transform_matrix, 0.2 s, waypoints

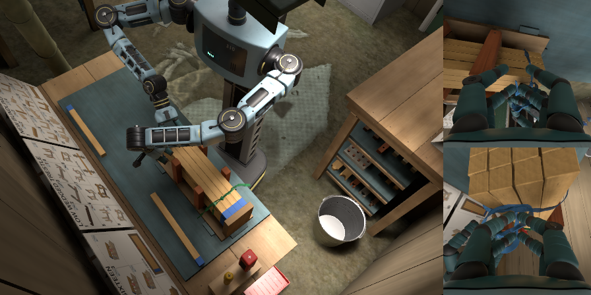R 407 7 204, 33 69 -64, -89 46 3, 1, tips 19 -9 132, 19 8 130, -19 8 127, -19 -9 128. L 473 6 205, -41 2 -91, -5 -100 0, 26, tips 18 21 131, 19 -21 131, -19 -8 127, -19 8 128. Base. Camera 899 541 1414, -42 -27 -87, -62 79 5
right matrix: -0.319 -0.887 0.333 0.407 -0.561 0.460 0.688 0.007 -0.764 0.033 -0.645 0.204; gripper: 0.001; thumb: 0.019 -0.009 0.132; index: 0.019 0.008 0.130; middle: -0.019 0.008 0.127; ring: -0.019 -0.009 0.128
left matrix: 0.912 -0.052 -0.407 0.473 -0.047 -0.999 0.024 0.006 -0.408 -0.003 -0.913 0.205; gripper: 0.026; thumb: 0.018 0.021 0.131; index: 0.019 -0.021 0.131; middle: -0.019 -0.008 0.127; ring: -0.019 0.008 0.128
base: 0.000 0.000 0.000

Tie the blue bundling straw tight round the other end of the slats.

right matrix: -0.391 -0.873 0.292 0.405 -0.679 0.488 0.548 0.005 -0.621 0.016 -0.784 0.208; gripper: 0.000; thumb: 0.019 -0.004 0.130; index: 0.019 -0.001 0.126; middle: -0.019 -0.005 0.121; ring: -0.019 0.004 0.121
left matrix: 0.912 -0.052 -0.408 0.473 -0.047 -0.999 0.023 0.007 -0.408 -0.002 -0.913 0.205; gripper: 0.025; middle: -0.019 0.004 0.121; ring: -0.019 -0.004 0.121
